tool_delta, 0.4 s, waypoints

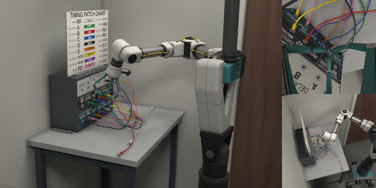R -178 512 1786, -31 93 19, -16 14 -98, 25, tips 0 -18 168, 16 9 168, -17 9 168. Base. Camera 656, 1 26 97, 100 -2 0

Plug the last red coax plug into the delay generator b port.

R563632490478510452499t500499501i500500500m501500500 B500500500
